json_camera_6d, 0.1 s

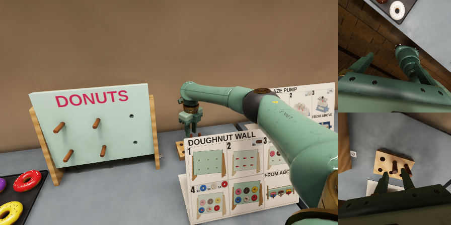R 104 94 761, 7 87 50, 75 -38 55, 34. L -416 263 162, 0 81 58, 83 -33 45, 110. Base. Head -34 36. Camera 628, 0 -81 -59
{"right": {"position": [0.104, 0.094, 0.761], "rotation": [-0.662, -0.332, 0.672, 0.746, -0.375, 0.550], "gripper": 0.034}, "left": {"position": [-0.416, 0.263, 0.162], "rotation": [-0.557, -0.484, 0.675, 0.831, -0.326, 0.452], "gripper": 0.110}, "base": [0.000, 0.000, 0.000], "head": [-0.590, 0.626]}

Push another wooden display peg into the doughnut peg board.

{"right": {"position": [0.107, 0.117, 0.774], "rotation": [-0.661, -0.334, 0.672, 0.747, -0.375, 0.549], "gripper": 0.034}, "left": {"position": [-0.416, 0.263, 0.162], "rotation": [-0.557, -0.484, 0.675, 0.831, -0.326, 0.452], "gripper": 0.110}, "base": [0.000, 0.000, 0.000], "head": [-0.589, 0.626]}
